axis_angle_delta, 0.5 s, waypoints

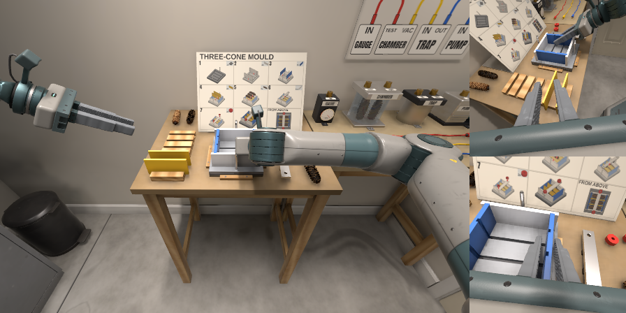R 680 -65 46, 80 0 -59, 0 -100 1, 24. L 590 281 176, 35 -75 -57, -91 -42 0, 25. Base. Head 0 40. Camera 140 2 455, 76 0 -65, 0 -100 0

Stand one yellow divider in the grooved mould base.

right position: 0.0 0.0 4.8; rotation: 0.94 -0.33 -0.11 0.1
left position: 0.8 -2.0 -2.0; rotation: 0.08 0.00 -1.00 6.8; gripper: 2.1
base: 0.0 0.0 0.0
head: -0.1 0.1
